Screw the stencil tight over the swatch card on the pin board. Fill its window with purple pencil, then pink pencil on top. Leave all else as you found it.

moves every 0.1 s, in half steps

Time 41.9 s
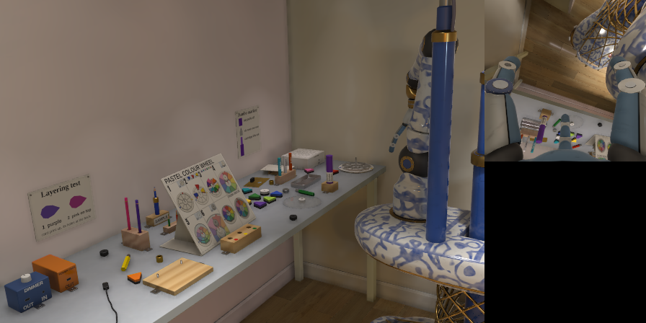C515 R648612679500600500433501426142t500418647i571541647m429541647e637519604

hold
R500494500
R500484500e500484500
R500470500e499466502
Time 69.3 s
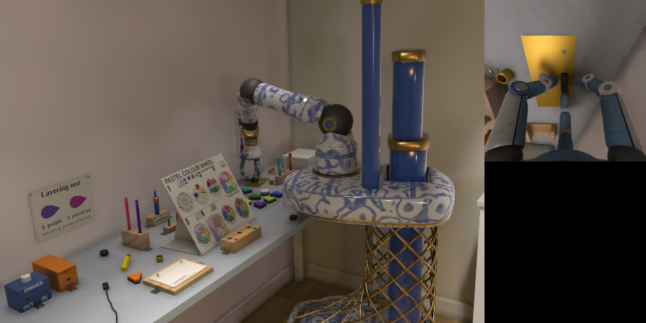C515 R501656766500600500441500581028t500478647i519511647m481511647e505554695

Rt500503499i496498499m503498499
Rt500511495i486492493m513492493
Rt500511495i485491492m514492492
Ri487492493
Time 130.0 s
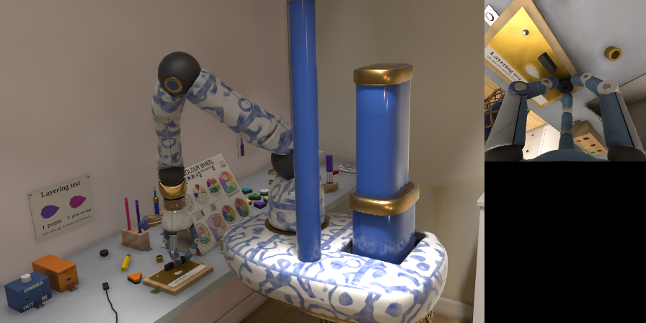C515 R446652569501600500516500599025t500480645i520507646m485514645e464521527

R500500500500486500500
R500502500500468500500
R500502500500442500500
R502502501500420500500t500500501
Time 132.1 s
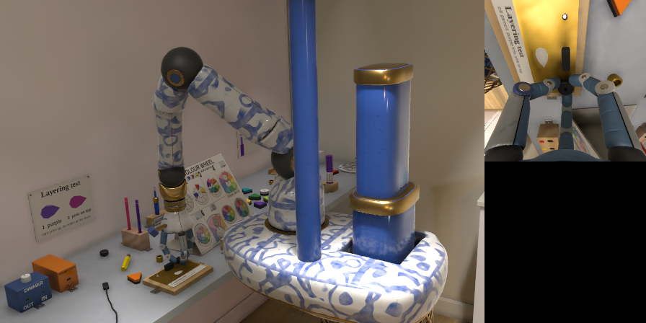C515 R447653568501600500464501593020t500483646i518505646m486512645e465519533

R500498500502530501500t500521488i470489481m521482484
R497498501502532501500t500524486i466488477m523479481
R497498501500532500500t500525485i465489476m523477480e495508482
R499498502500532500500m523476480
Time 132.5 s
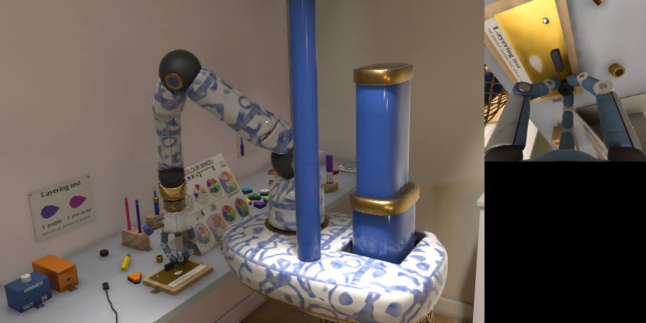C515 R446653568501600500487500599019t500484646i517502645m488514645e464520530

R501498503500532500500i466492477m522474479
R502498501500532500500i466494478m521473480
R499498502502532501500i465496478m520471480
R499498502502530501500i464497478m519469480
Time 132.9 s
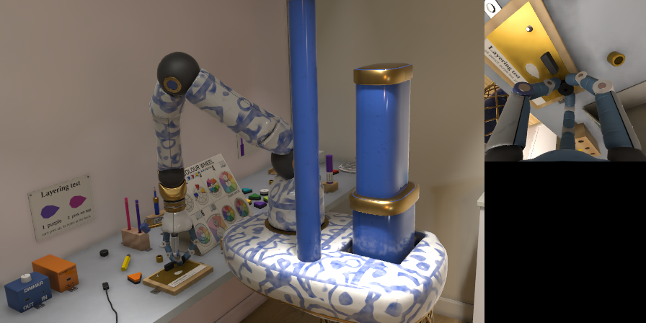C515 R446653568501600500510500599019t500484645i517499644m490516644e463522528

R501498503500518500500i464499478m517468479
R501498503500508500500
Rt501524485i463501478m518467478
Rt501525485i463502478m518466478
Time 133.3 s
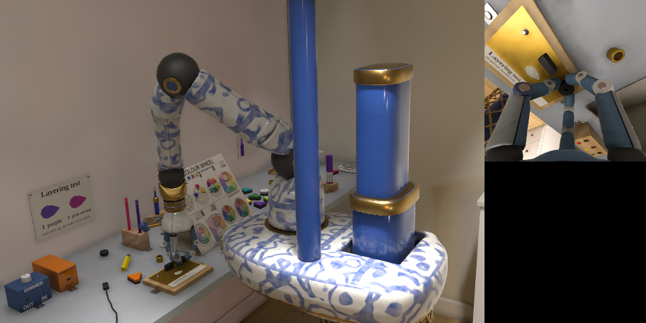C515 R447653568501600500515500599019t500484645i518499644m489515645e463522527

Rt501519489i470500484m516473483
Rt500507497i490498496m506492496
R499496502t500499500i501500500m500501500
Rt500499500i501501500m499501500
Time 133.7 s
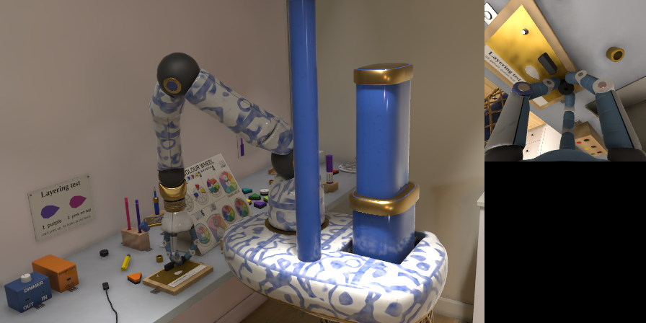C515 R447653568501600500516500599023t500482646i520498645m489516645e463522527

R499498502t500499500i501502500m498500500
Rt500499500i501502500m498500500
Rt500499499i501503500m498500500
Rt500499499
Rm500500499
Rm501500500
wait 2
R500498500
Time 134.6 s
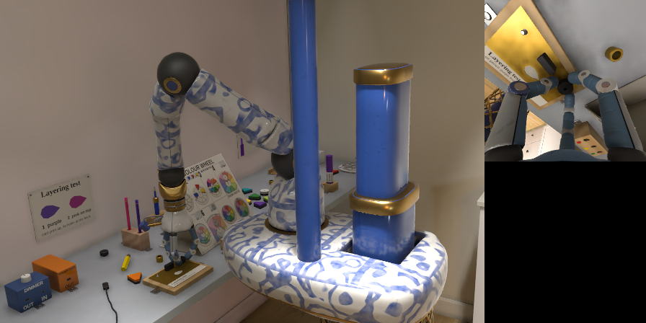C515 R446653569501600500516500599026t500479645i521501645m487517645e463522527

R500496500i500499500
R500494500
hold
hold
hold
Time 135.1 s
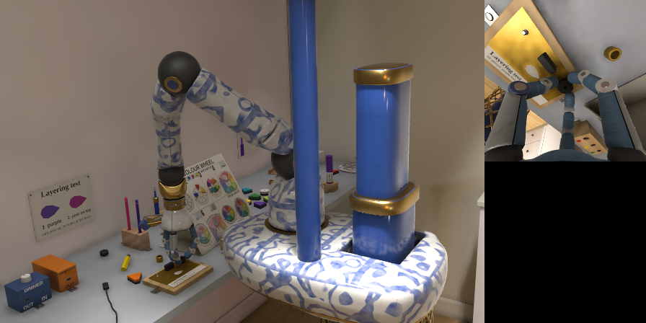C515 R446652569501600500516500599026t500479645i521500645m487517645e464521527

R500472500500498500500t500495501i504507501m493500501
R496444500500494500500t500494501i504510501m491499501
R476440505500480500500t500494501i503511501m491498501
R449450510500468500500m494498501e511492485
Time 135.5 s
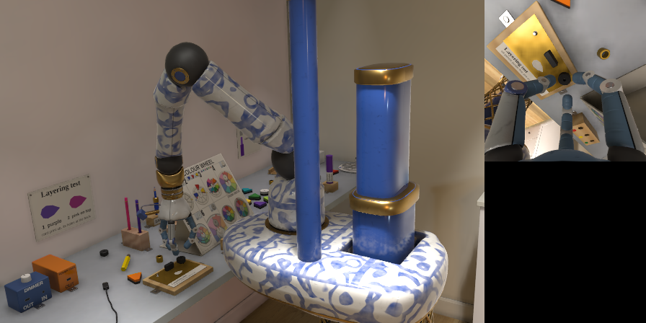C515 R444642569500600500509500600036t500474646i524509646m479515646e469516525

R428470514500464500500i500504501e488514492
R417490515500462500500
R412500520500462500500i500502500m499500500
R411502522500464500500i500501500
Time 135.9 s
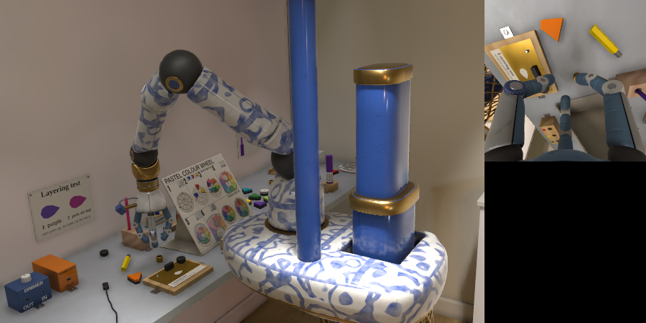C515 R427638573501600500480500598039t500473646i524513647m477514647e464521525

R414500521499464502500
R413500523499462502500
R412502525499462502500
R415502530499464502500e466550533
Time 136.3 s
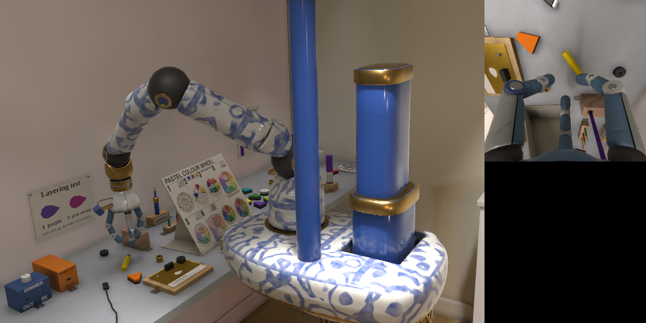C515 R407639578502600500453501588040t500472646i524514646m476514646e456531532

R418502536499464502500e467554540
R424504543498464504500e471554551
R433504553498462504500
R442504557499462502500
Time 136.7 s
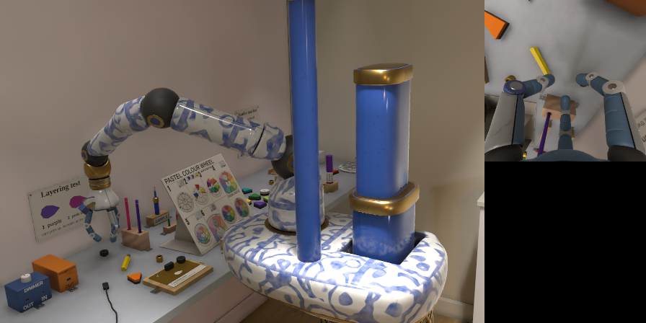C515 R390639587501600500430501571040t500472646i524514646m476514646e449544542

R456504550501466503500
R470504537501470503500
R485502520499482502500
R495500507499494502500
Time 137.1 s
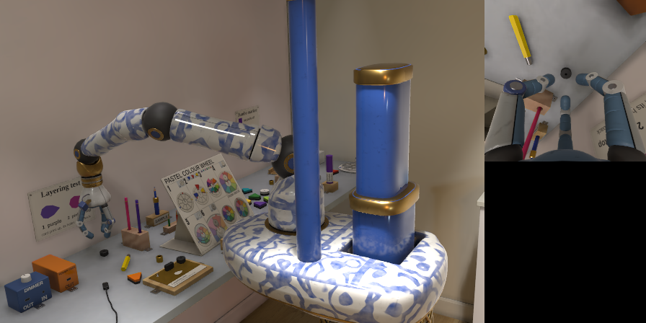C515 R383640596501600500416501555040t500472646i524514646m476514646e447552552

hold
R500498500
hold
hold
hold
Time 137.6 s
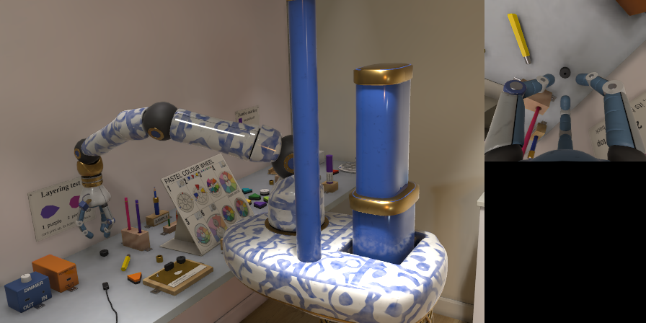C515 R383640596501600500416500555040t500472646i524514646m476514646e447552552

R500538504t500502499i498499499m502498499
R500572509t500505499i493496498m507496498
R500574509t500501500i498499500m502499500
R500554504t500504499i494497498m506497498
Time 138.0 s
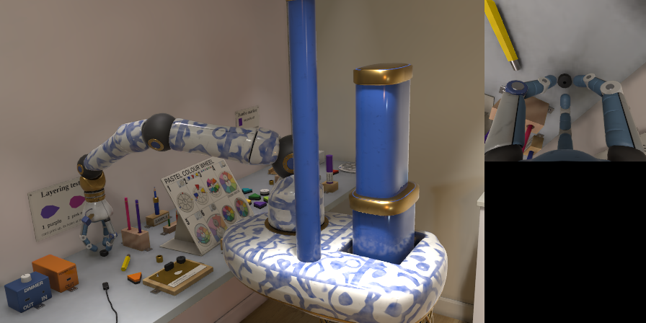C515 R383653597501600500416501555032t500475646i521512646m480512646e445559555

R500530500t500497501i503502501m497502501
Rt500498501
Rt500497501
hold
hold
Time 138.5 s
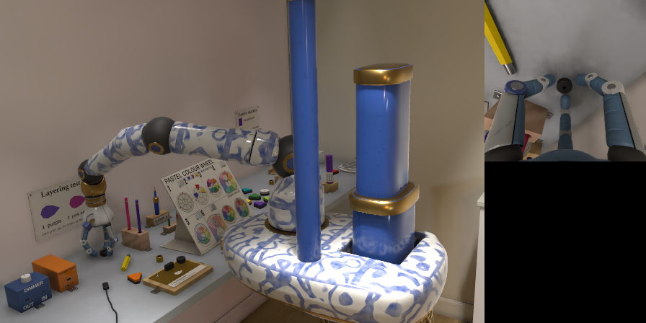C515 R383656597501600500416500555037t500473647i523513646m477513646e445562555

R502502501t500505500i496498500m503498500
R503506503
Rt500505500m504498500
Rt500505500i496498500m504498500
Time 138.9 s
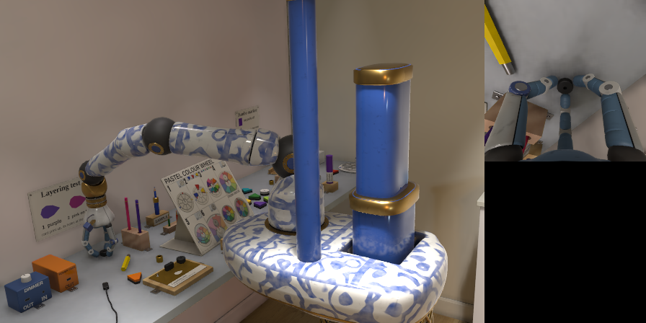C515 R383657598501600500416500555028t500478647i520511646m481512646e445562555

Rt500505500i496498500m503498500
Rt500505500m504498500
Rt500500499i501500500m504498500
Rt500502499i499499499m501499499
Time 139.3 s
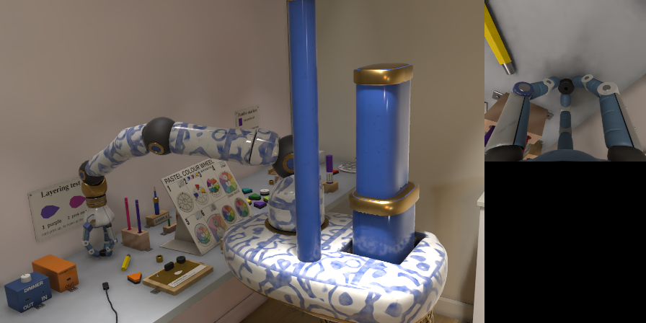C515 R383656598500600500416500555024t500481647i519511647m484510647e445562555

Rt500506498i493495497m505496497
Rt500509497i488493495m508495496
Rm508495496
Ri490494496
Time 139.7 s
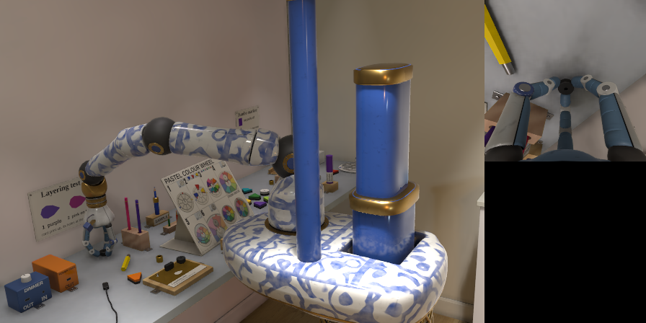C515 R383656598501600500416500555021t500482647i517510646m484510646e445562555

Rm508495496
hold
hold
R500464500500496500500
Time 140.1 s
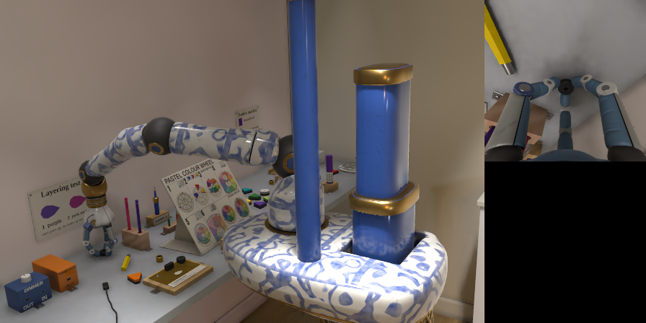C515 R383656598501600500416501554021t500482647i517510647m484510646e445562555

R503428497500492500500
R518416484500482500500e513428471
R532424468500470500500e519416456
R551448450500464500500t500509496i488493494m510494495
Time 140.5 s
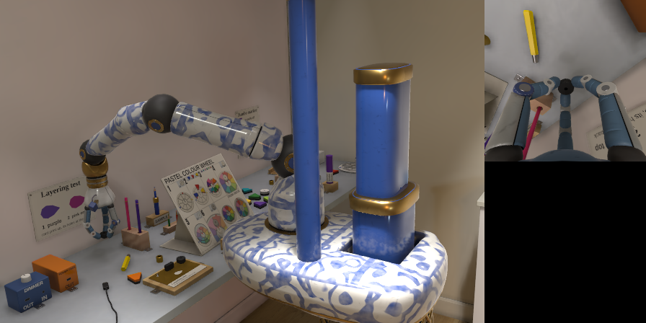C515 R388639593499600500408499539021t500482647i517510647m484510646e448547550

R568474436500464500500t500511495i487493493m511493494
R574490432501464498500i486492493m512493494
R575498430499464497500
R575500430499466497500i487492493
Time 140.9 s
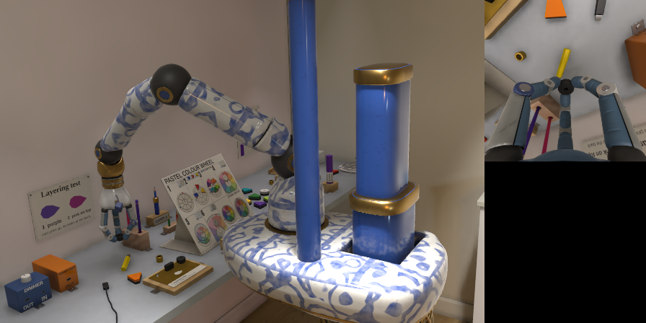C515 R404637578499600500401499512021t500483646i517510646m484510646e457528539

R576498428499466497500e543446462
R575498430501464498500
R575500430501464498500
R573502430499464497500
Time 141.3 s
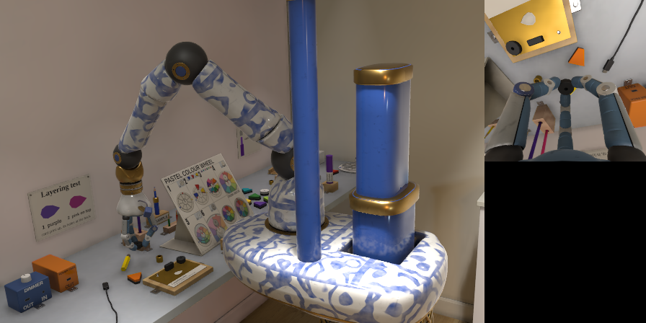C515 R421637562499600501401499485021t500483646i517510646m484510646e467516532

R571508433499464497500
R563524443499466497500
R549542454499468497500t500510496i488493494m510494495
R527548473498476499500t500507497i491494496m507495497
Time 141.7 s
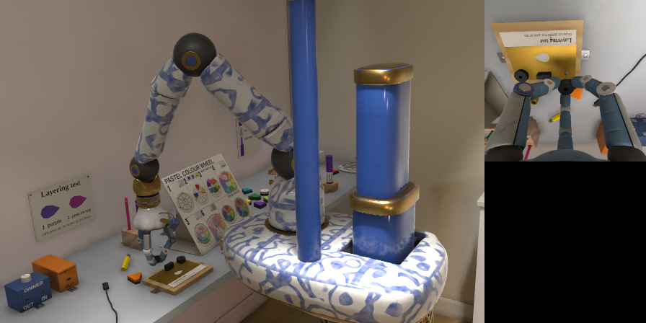C515 R433644550500600500408500460021t500483647i517510646m484510646e473512530

R509544491500476500500t500508496i490494495m508495496
R502526501500446500500t500509495i489493494m510494495e482514516
R499508502498412499500t500508496i490494495m508495496
R500500500498398499500t500509496i489493494m510494495
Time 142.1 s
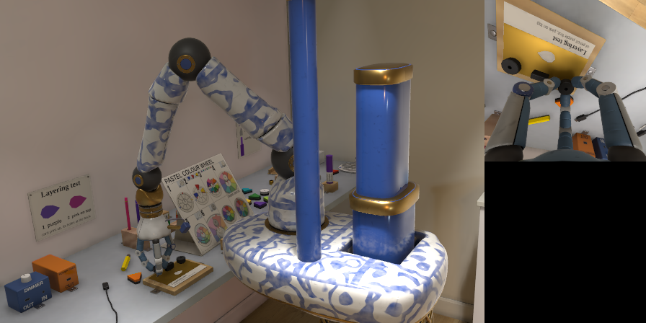C515 R434649550500600500438500421021t500483646i517510646m484510646e469514535

R500500500500394500500t500510496i487492494m511493495
R500498500500394500500i487492493m512493494
R500498500500394500500
R500500500497396501500t500511495
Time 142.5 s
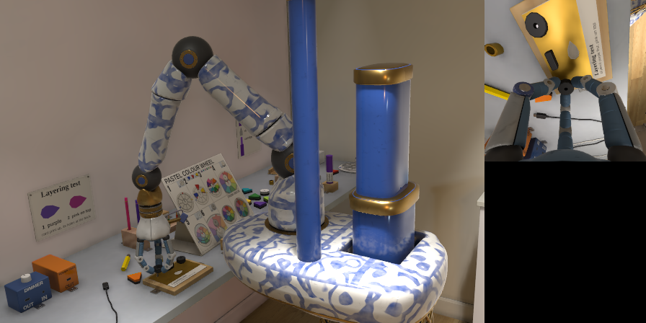C515 R434649550500600500516500401021t500483646i517510646m484510646e470514542

R500500500498396499500e504500530
R500498500500394500500
R500498500499394502500
R502500501499396502500
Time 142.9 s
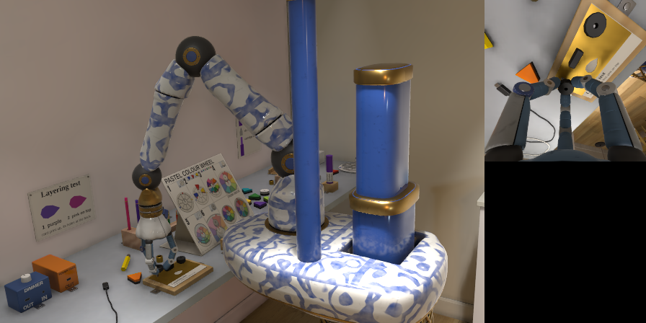C515 R434649550500600500583500444021t500483646i517510646m484510646e471514550

R502500501498396499500
R501500498498394499500e505510557
R500500500500402500500e508514571
R499500502499440502500
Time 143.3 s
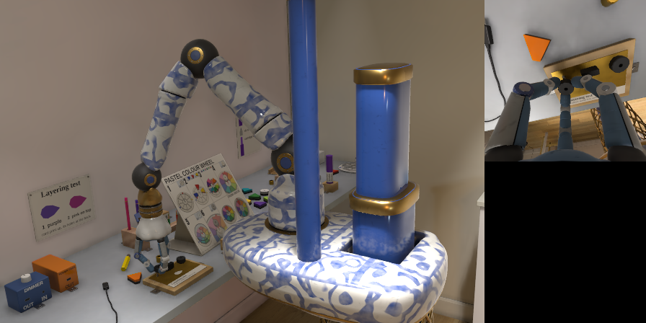C515 R434649550500600500599500515021t500483646i517510646m484510646e472516562

hold
R501500498500498500500t500509496i489493494m509494495
Rt500507497i491495495m507495496
hold
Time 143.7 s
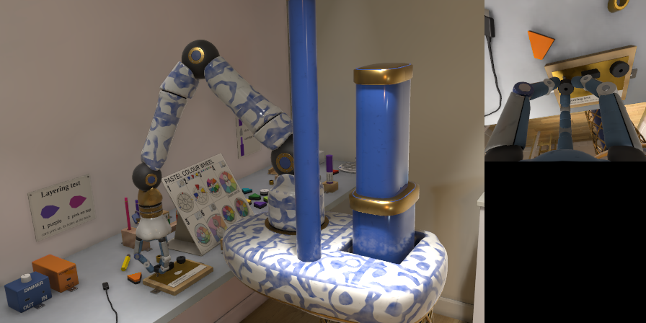C515 R434649550500600500598500519021t500483646i517510646m484510646e473516564

hold
R497500501
R495502502e500508511
R495504502e498510514
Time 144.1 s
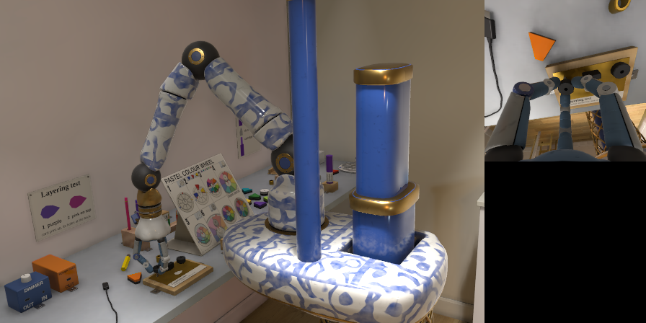C515 R433649550500600500598500519021t500483646i517510646m484510646e473517565

R497506503e494510513
R498510499e492508508
R500510500
R500510500
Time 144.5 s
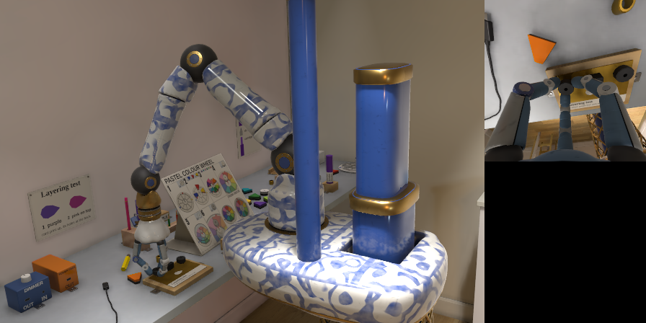C515 R432651550500600500598500518021t500483646i517510646m484509646e471519566

R500510500
R500498500
Rt500508497i489494496m509494496
hold
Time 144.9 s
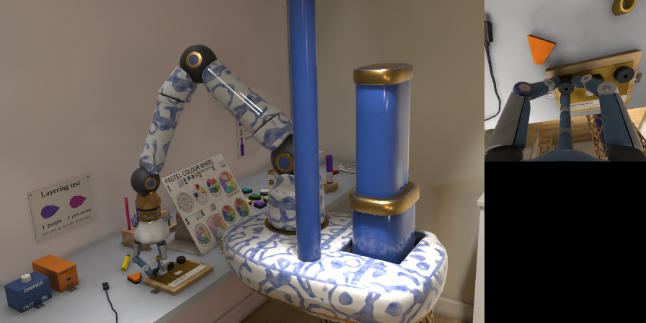C515 R432651550500600500598500519021t500483646i517510646m484509646e471519566

Ri489494495
Ri488494494
hold
R501500498500504500500i490495495m508496496
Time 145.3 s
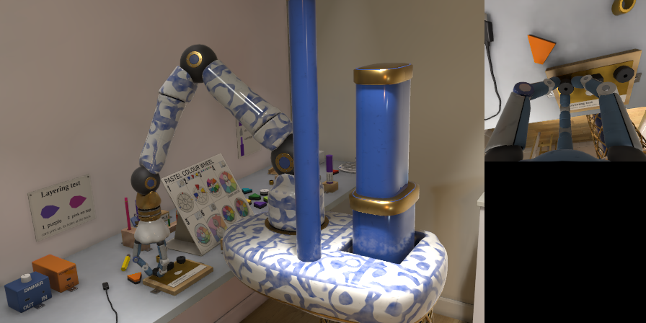C515 R432651550500600500598500518021t500483647i517510646m484509646e471519566

R501500498500522500500t500508497
R502502501500546500500
R502502501500576500500t500509496i489494495m509495496
R503502499500598500500t500510495i487495494m510494495
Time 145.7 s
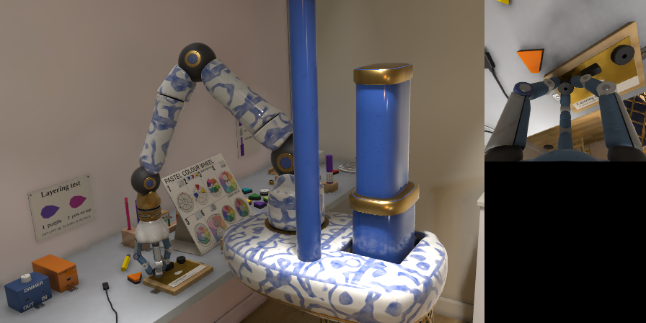C515 R432651550500600500597500475021t500482647i517509646m485509646e471518563

R503502499500608500500t500511494i486495494m511493494
R501502498500610500500
R501500498500610500500
R501500498500610500500m511494495
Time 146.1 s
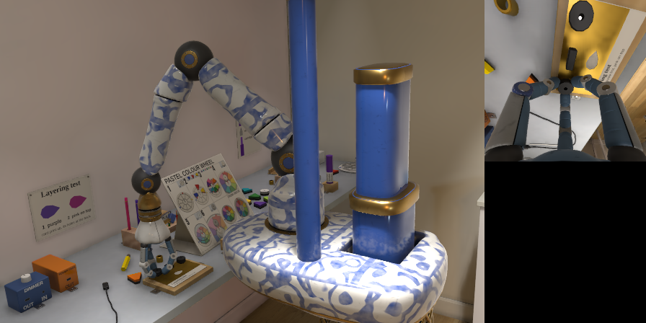C515 R432652550499600500546500411021t500482646i517509646m485509645e469516556

R501500498501610498500
R501500498501610498500
R501502498500610500500
R501502498500608500500
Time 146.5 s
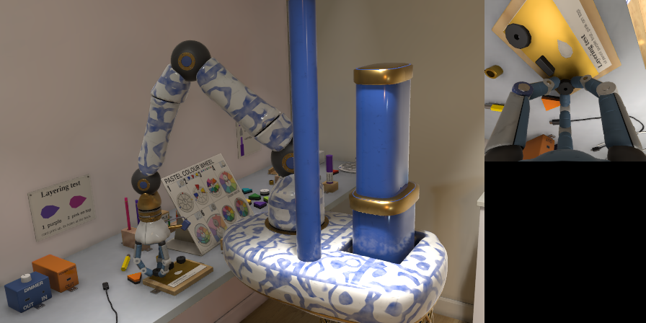C515 R433652550500600500465500406020t500482646i516509646m484509646e468516549

R501502498500610500500
R501502498500610500500
R501502498500608500500
R499502497500608500500
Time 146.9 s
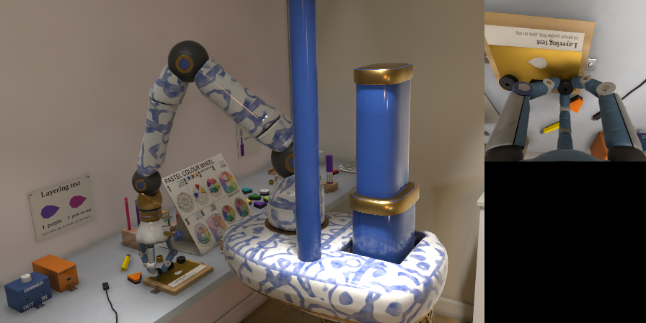C515 R433652550500600500407500462020t500482646i516510646m484509646e467516542

R499502497500610500500
R499502497500610500500
R499500497500610500500i488493494m513495494
R498502499500608500500
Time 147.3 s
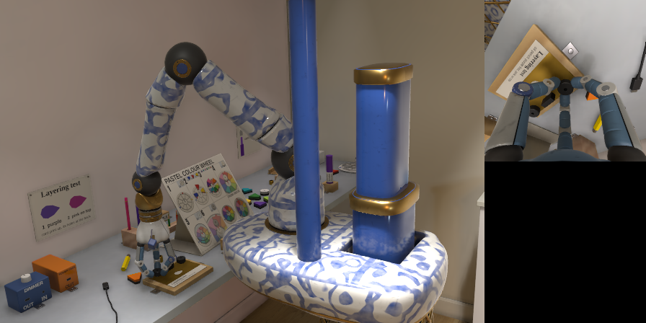C515 R433652550500600500410500544021t500482646i516510646m484509646e467517535

R498502499500608500500
R498502499500610500500
R500502500500610500500
R500502500500610500500t500511496i487496494m508487494
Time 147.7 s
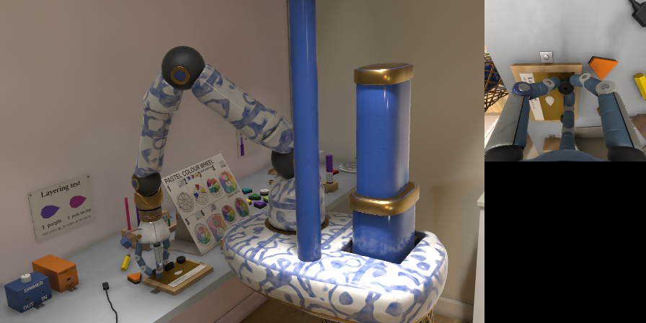C515 R433652550500600500471500596020t500482646i518506646m490515645e466518526

R498500499500472500500i484498494m503484496
Rm502484495
R499502502i485495493m508489494
Ri489493494m512494494
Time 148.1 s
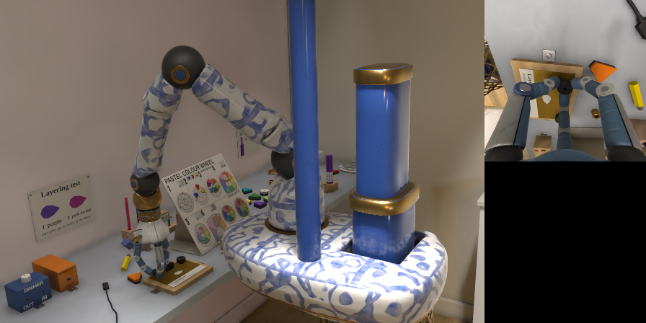C515 R432651550501600501450499587020t500482647i514511646m483507646e466518527

hold
Rt500508496i493495496m509496496
R502500501497500503500t500502499i498499499m502499499
R502498501t500499500i500501500m499500500
R501496503t500498500i501501500m498500500
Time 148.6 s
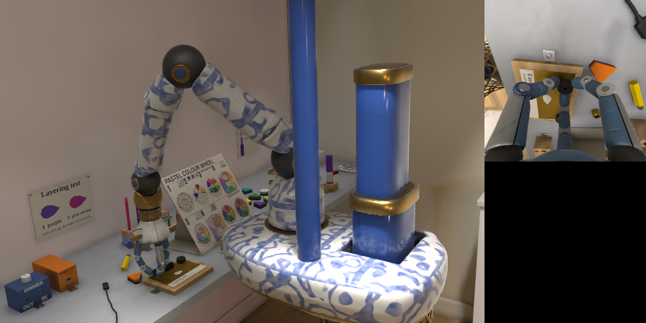C515 R433651550500600500451500587022t500481647i515512646m483508646e467518528

R501496503497498501500t500498500m498500500
hold
R502498501m498500500
Rm497501500
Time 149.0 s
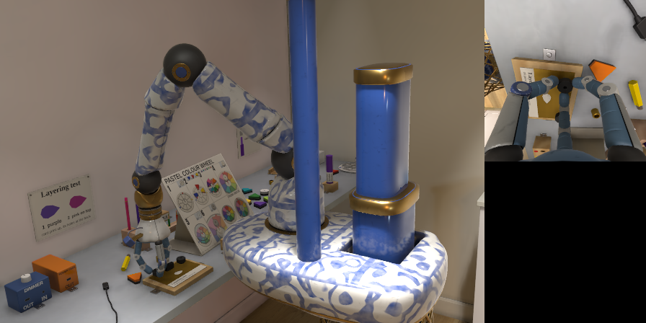C515 R433651550499600499450500587025t500479647i516512646m482508646e467517529

hold
R500500500500506500500t500505499i498496500m499502500
R500500500500520500500t500506500i497495500
R500500500498540499500t500503500i499497500m499502501
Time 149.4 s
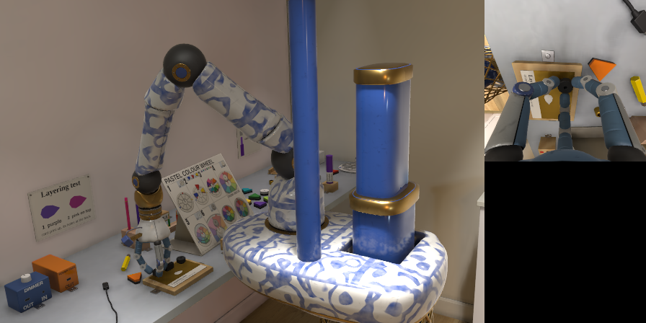C515 R433650550499600499460501592023t500481648i516511647m482510646e467517528

R502500501498570499500t500503498i496497497m504498499
R500500500500592500500t500507495i490495494m509494496
R500500500501600498500t500511494i485492492m513493494
R500500500501602498500e495518456
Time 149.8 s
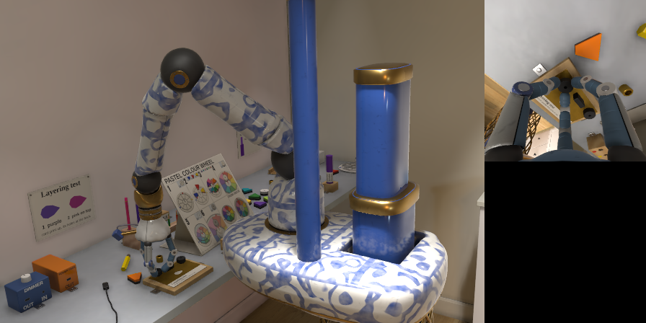C515 R433651550500600499528501596021t500482646i516510646m484509645e466519522

R500500500500602500500
R500500500500602500500i486493493m510495495
R502500501501602498500
R500498500501602498500e498520460
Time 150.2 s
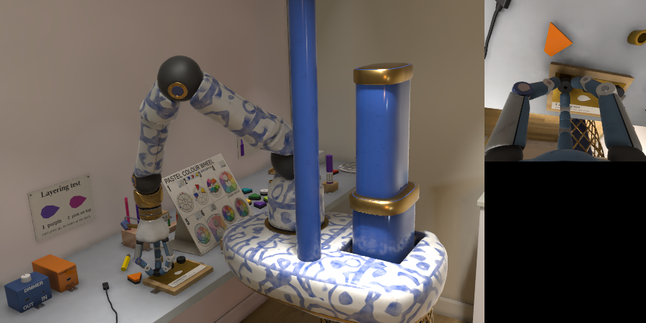C515 R433651550500600499588501547020t500482646i515510646m484509645e466523514

R500500500500602500500
R502500501500602500500
R502500501498602499500e500522465
R501500498499602497500
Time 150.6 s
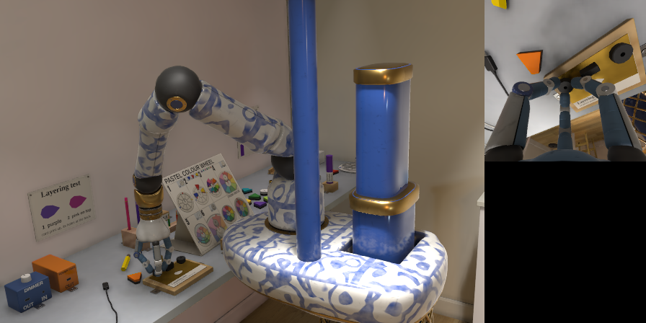C515 R433651550499600498595500470020t500482646i515510646m484509645e465528506

R501498498501602498500
R501500498500588500500
R501500498500550500500
hold
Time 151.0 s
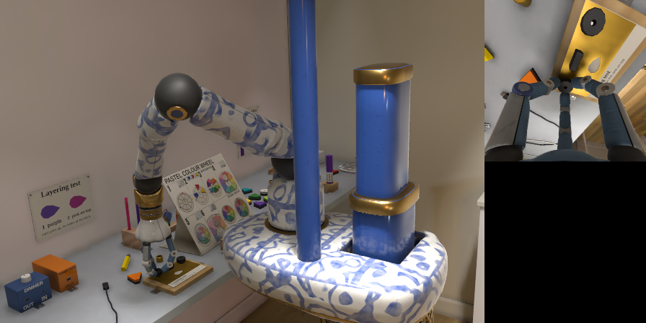C515 R433651550499600499568500427020t500482646i515510646m484509645e465531502

hold
R501498498t500508496i487494493
R499496497t500504498i494497497m504498498
R499496497500496500500t500499500i501500500m499500500
R498494499500484500500i501501500m499501500
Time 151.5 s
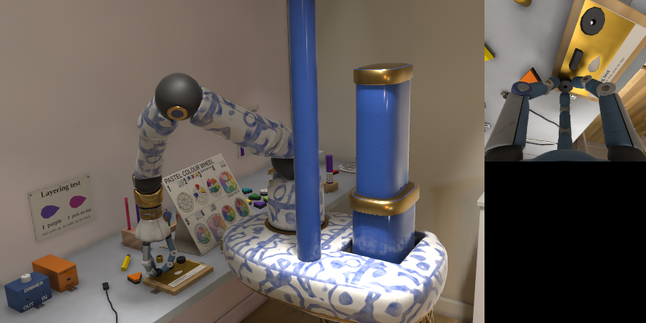C515 R433650550499600499570500428023t500480646i517511647m483509645e465531501

R498494499500448500500t500499500i501501500m498501500
R500496500500412500500t500499500e502482521
R502498501500396500500m500501500
R500498500499394502500t500499500i501500500
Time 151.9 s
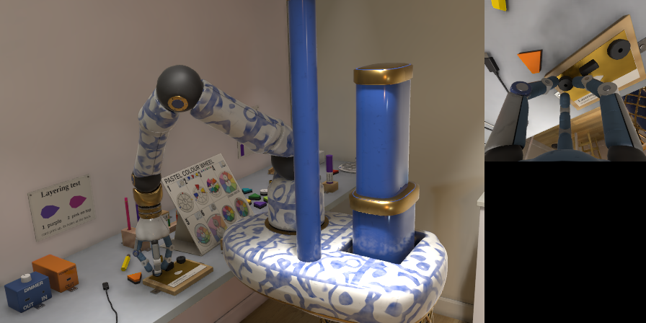C515 R433650550500600499599500486025t500480646i517512646m482510645e466527506

R500498500499394502500t500498500m500501501
R500500500502394501500i501500500m499500501e500482529
R500500500502394501500i501500500m499500501
R500500500499394502500m499500500
